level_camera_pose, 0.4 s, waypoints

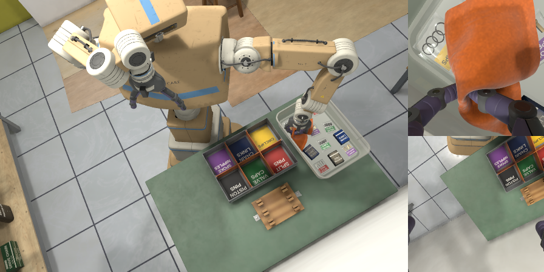R -243 822 432, -1 100 -9, 99 0 -10, 126, tips 0 -74 146, 0 74 147. L 229 1397 556, 1 100 0, 96 -1 -29, 2, tips 0 -2 144, 0 -21 145. Base. Camera 1440, -12 92 37, 99 13 0
R439706358499600491599500490126t500500500i500500500 L557849389501600500596499471002t500500500i500500500 B500500500

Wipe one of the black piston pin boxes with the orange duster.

L562849384501600500596499471000t500488493i500519493
